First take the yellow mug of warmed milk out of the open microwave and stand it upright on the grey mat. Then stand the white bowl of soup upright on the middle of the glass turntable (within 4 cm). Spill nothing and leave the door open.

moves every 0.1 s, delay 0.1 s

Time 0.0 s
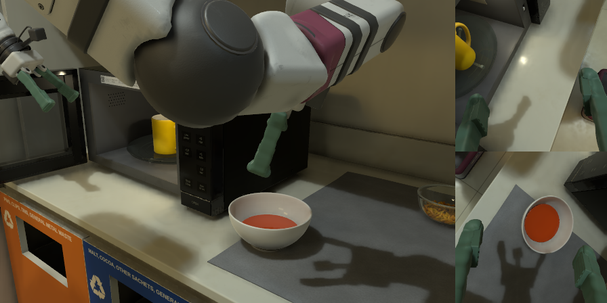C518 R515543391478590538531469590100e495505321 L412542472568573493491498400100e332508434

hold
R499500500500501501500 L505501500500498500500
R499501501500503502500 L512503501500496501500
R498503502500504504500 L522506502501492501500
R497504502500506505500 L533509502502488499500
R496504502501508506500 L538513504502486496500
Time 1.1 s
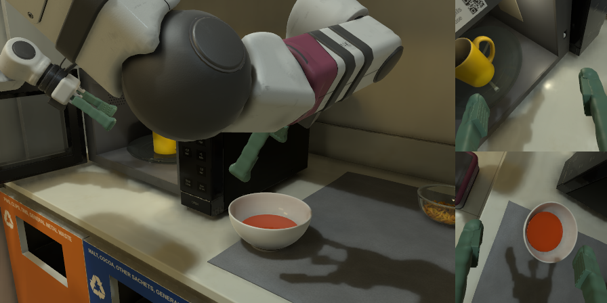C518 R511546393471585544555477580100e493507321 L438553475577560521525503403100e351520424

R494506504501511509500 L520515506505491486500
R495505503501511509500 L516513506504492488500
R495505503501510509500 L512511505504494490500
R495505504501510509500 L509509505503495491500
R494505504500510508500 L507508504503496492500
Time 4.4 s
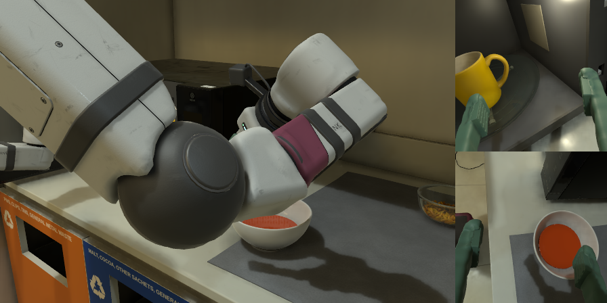C518 R505552397465572560586500550100e492525316 L453564481587523545546500411100e368543411

Re508512499 Le491519506
Re508512499 Le491519507
Re508512500 Le492519508
Re508511500 Le492518509
Re508511500 Le493517509
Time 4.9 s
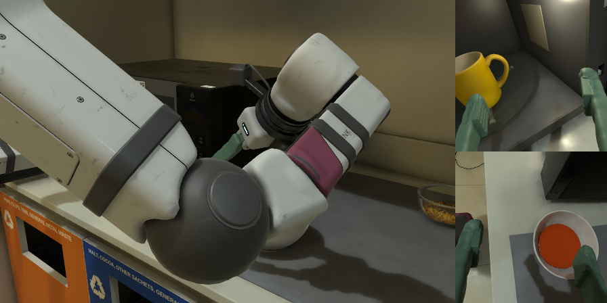C518 R505552397465572560587500550100e496532316 L453564481587523545546500411100e363554414

Re508510501 Le493517509
Re508510501 Le494517510
Re508510501 Le494517510
Re508510501 Le495516511
Re508510502 Le496516511
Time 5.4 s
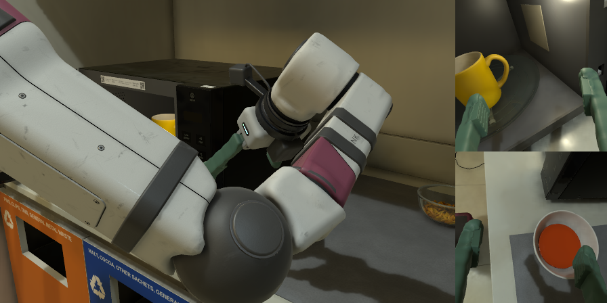C518 R505552397465572560587500550100e501537316 L453564481587523545546500411100e359563419

Re508510502 Le496515512
Re507510503 Le497515512
Re507509503 Le497514512
Re507509503 Le498514512
Re507509503 Le498514512
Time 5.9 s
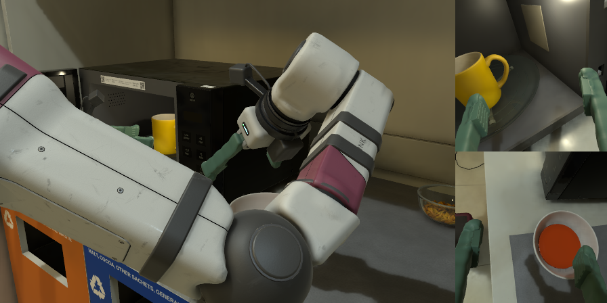C518 R505552397465572560586500550100e505543318 L453564481587523544546500411100e358571426

Re507509504 Le498513513
Re506509504 Le499513513
Re506509504 Le499512513
Re506508504 L500500500e500512513
Re505509505 Le500511513
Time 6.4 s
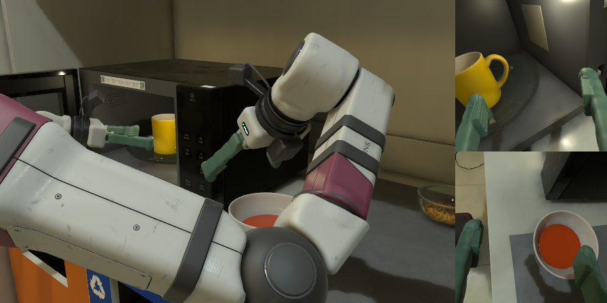C518 R505552397465572560586500550100e509548320 L453564481587523544546500411100e357579433

Re505508505 Le500511513
Re505508505 Le501510513
Re505508505 Le501509513
Re504508506 L500500500e501509513
Re504508506 Le501509513
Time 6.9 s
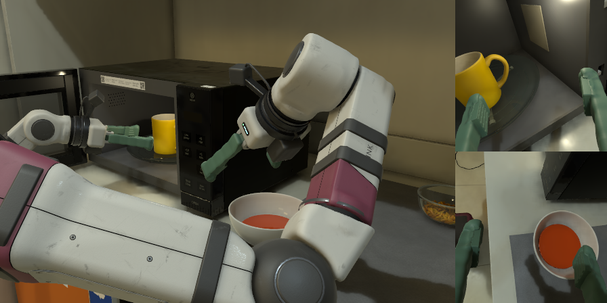C518 R505552397465572560586500550100e511552323 L453564481587523544546500411100e357584440

Re504508506 Le502508512
R500501500e503507505 Le502506510
Re502506504 Le501505508
Re502505504 Le501505507
Re502505504 Le501504506
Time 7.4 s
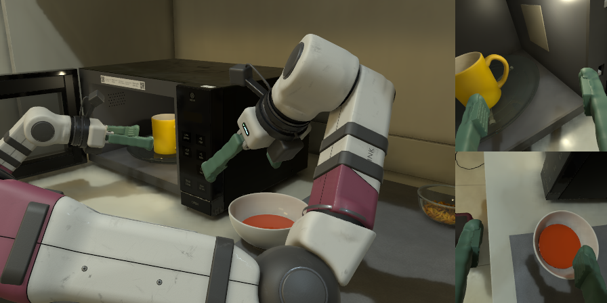C518 R505552397465572560586500550100e513556326 L453564481587523544546500411100e358588446

Re501504504 Le501504506
Re501504503 L500501500e501503505
Le501503504
hold
Re500502501 Le500502502
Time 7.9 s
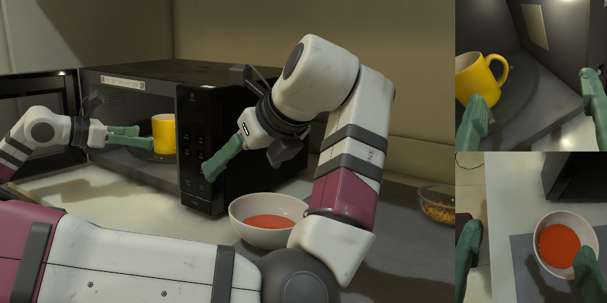C518 R505552397465572560586500550100e514558328 L453564481587523544545500411100e359590449

R500501500
hold
R500500500
hold
hold
L500503507
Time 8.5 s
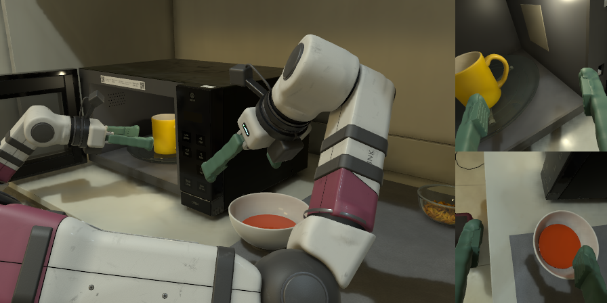C518 R505552397465572560586500550100e514558328 L453564481587523544546500411100e359590450

L500505515500499499500
L500508526501498499500
L500510535501497499500
L501512541501497499500
L501512543501497499500
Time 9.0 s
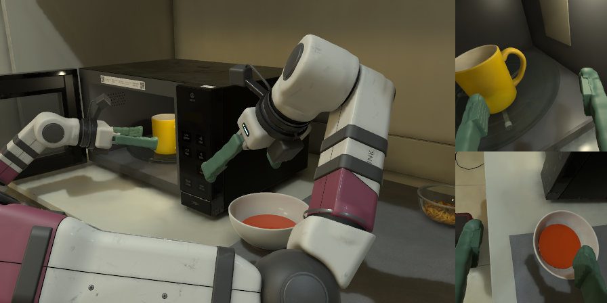C518 R505552397465572560586500550100e514558328 L453568494586521547548500412100e359589450

L502509540501497499500
L504506534501497499500
L508503527501500499500
L511502522500503499500
L512502517500505499500
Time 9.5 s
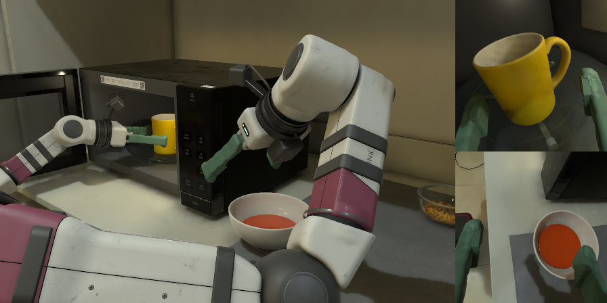C518 R505552397465572560586500550100e514558328 L456572512585519549549500413100e365586453

L512501513501506500500
L510500510501506500500
L507500506500504500500
L503500502
L501500500
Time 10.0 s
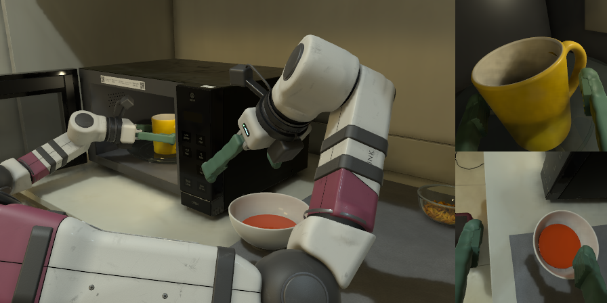C518 R505552397465572560587500550100e514558328 L461572518590519540541500409100e374582455

hold
hold
L500500500500500500460
L500500500500500500460
L500500500500500500460
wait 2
L500499500500500500460
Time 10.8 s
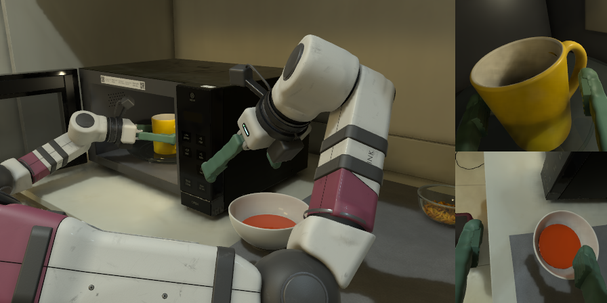C518 R505552397465572560586500550100e514558328 L461572518589519540541500409097e374582455

L500499500500500500460
L499500500500500500460
L499500500500500500490
L499500500500500500490
L500500500500500500490
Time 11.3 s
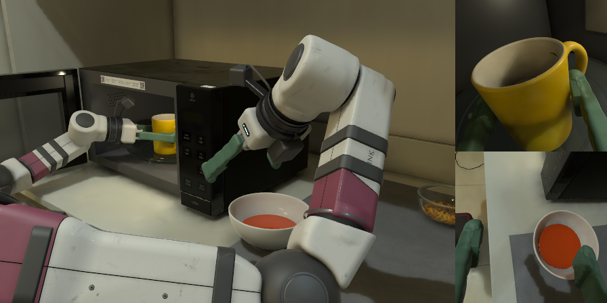C518 R505552397465572560586500550100e514558328 L461572518589519540541500409077e374581455

hold
L499499498
L498497496500499500500
L497496492500497500500
L495496488500496499500
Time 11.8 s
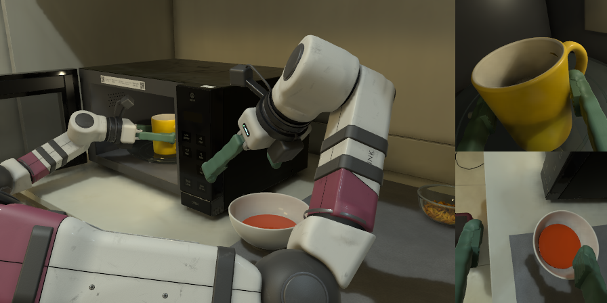C518 R505552398465572560586500550100e514558328 L461572518589520541542500409077e373582455

L494494484500495499500
L494491480500494500500
L493487478500495500500
L492485476500497499500
L491487470
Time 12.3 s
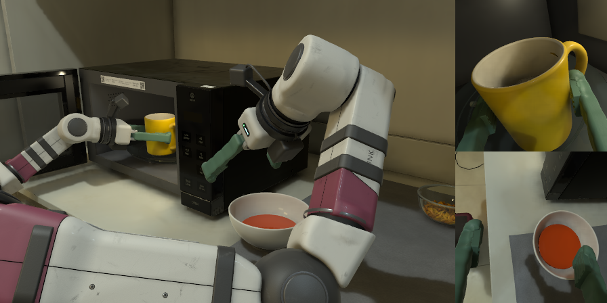C518 R505552398465572560586500550100e514558328 L458569509584520550551500414077e367586453

L489491462500500500500
L488496456500502500500
L490500452500505500500
L493504449500507500500
L496508447500509500500
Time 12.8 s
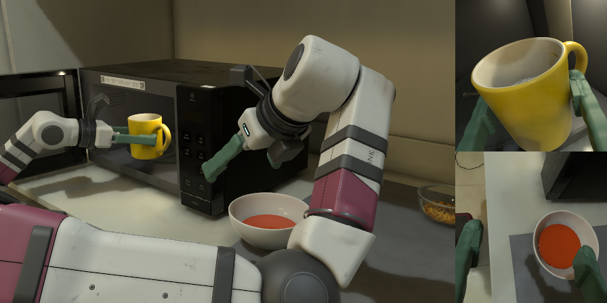C518 R505552397465572560586500550100e514558328 L452566488585519549550500413077e358590449

L499510447500511500500
L503512448500512500500
L508513449500512500500
L513514450499512500500
L517515453499513500500
